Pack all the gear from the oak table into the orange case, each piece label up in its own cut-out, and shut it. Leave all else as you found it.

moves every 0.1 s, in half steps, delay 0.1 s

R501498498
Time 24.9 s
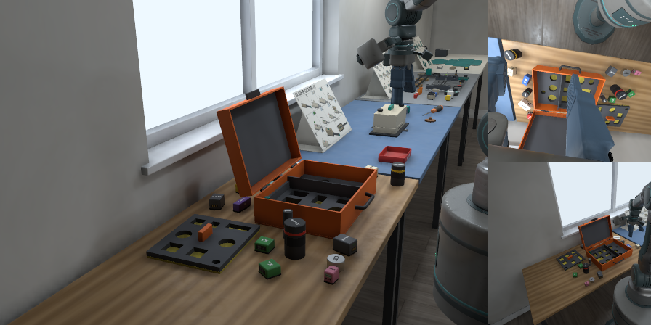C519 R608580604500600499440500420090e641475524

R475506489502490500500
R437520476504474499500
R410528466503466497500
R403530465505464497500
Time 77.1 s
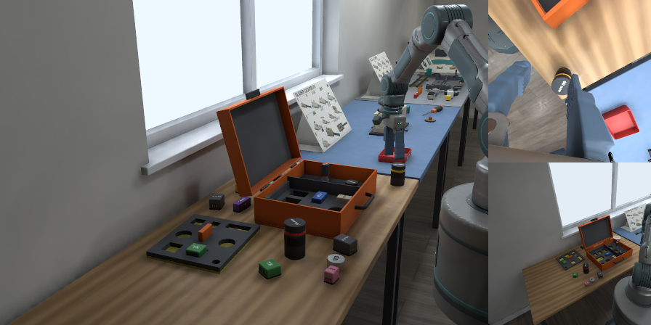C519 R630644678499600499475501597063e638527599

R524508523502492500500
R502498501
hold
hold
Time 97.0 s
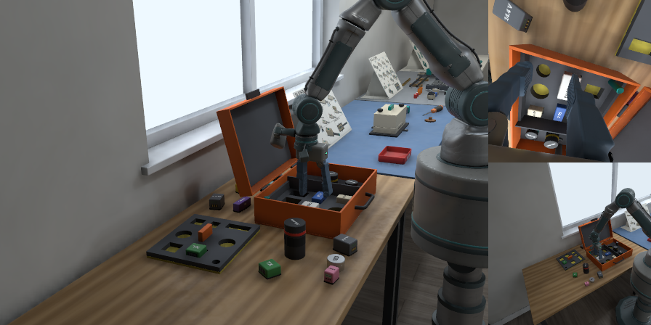C519 R540641582500600501412499548060e595498585

R516494400
R516500400
R516506400
R516510402
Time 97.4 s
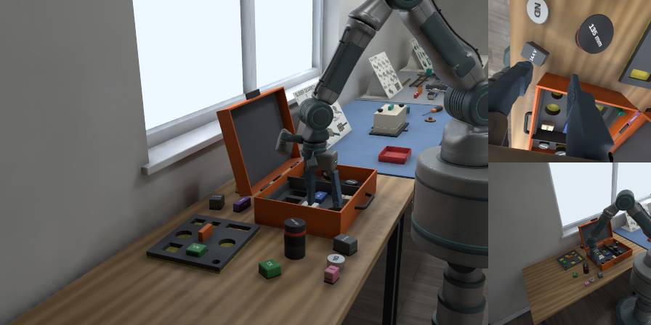C519 R543641560500600501412499548060e597499573

R516520404
R516534410
R512556427
R508568447
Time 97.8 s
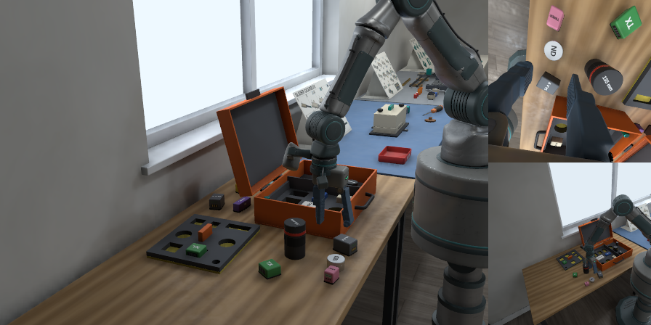C519 R546647540500600502412499548060e594505561

R506546474
R503514493
hold
R504496501498500500500
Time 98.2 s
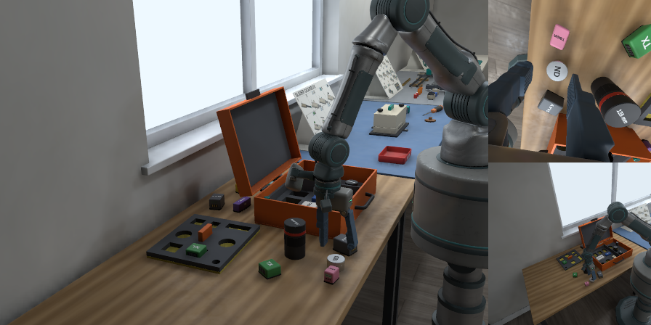C519 R546655535500600501412500548060e591509558

hold
R502498500
hold
hold
R503498503
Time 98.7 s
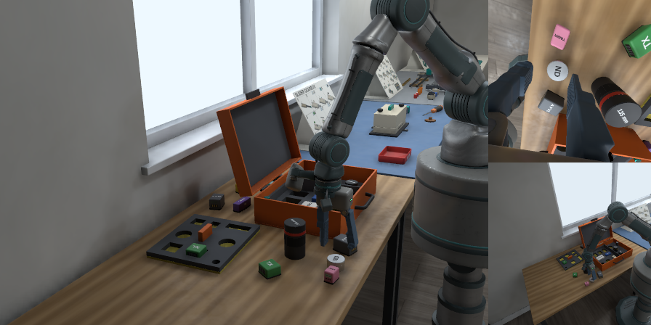C519 R546655535500600500412500548060e591509558

hold
hold
hold
R505524503
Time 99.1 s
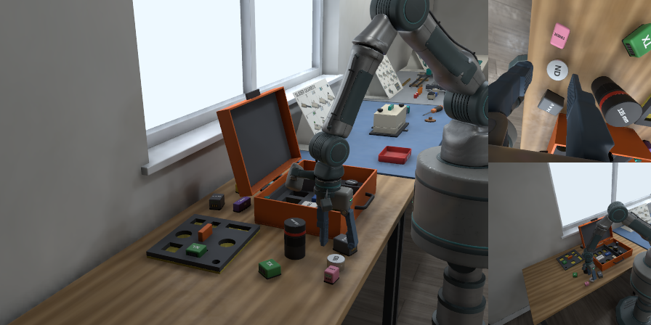C519 R546655535500600500412500548060e591509558

R508550506
R507554504
R504538501
R502526500
